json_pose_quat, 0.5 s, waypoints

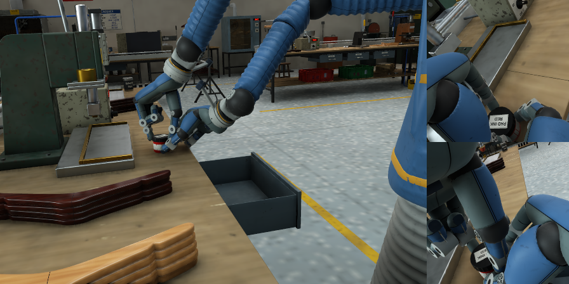R 860 136 205, 64 45 -63, 57 -82 0, 25, tips 28 42 198, 27 113 199, 11 73 101, -18 69 90. L 874 145 241, -1 2 -100, -99 -12 1, 32, tips 26 -37 198, 26 -118 200, 11 -70 104, -18 -66 92. Camera 86 1095 563, 50 -82 -28, -86 -51 -5
{"right": {"position": [0.860, 0.136, 0.205], "rotation": [0.130, -0.861, -0.271, -0.410], "gripper": 0.025, "thumb": [0.028, 0.042, 0.198], "index": [0.027, 0.113, 0.199], "middle": [0.011, 0.073, 0.101], "ring": [-0.018, 0.069, 0.090]}, "left": {"position": [0.874, 0.145, 0.241], "rotation": [0.003, -0.747, 0.664, 0.009], "gripper": 0.032, "thumb": [0.026, -0.037, 0.198], "index": [0.026, -0.118, 0.200], "middle": [0.011, -0.070, 0.104], "ring": [-0.018, -0.066, 0.092]}}

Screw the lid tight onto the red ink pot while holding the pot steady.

{"right": {"position": [0.859, 0.137, 0.205], "rotation": [0.131, -0.861, -0.273, -0.409], "gripper": 0.010, "thumb": [0.030, 0.071, 0.190], "index": [0.032, 0.083, 0.191]}, "left": {"position": [0.874, 0.144, 0.250], "rotation": [-0.001, -0.770, 0.638, 0.003], "gripper": 0.039, "thumb": [0.026, -0.031, 0.198], "index": [0.026, -0.122, 0.200], "middle": [0.011, -0.070, 0.106], "ring": [-0.018, -0.065, 0.094]}}
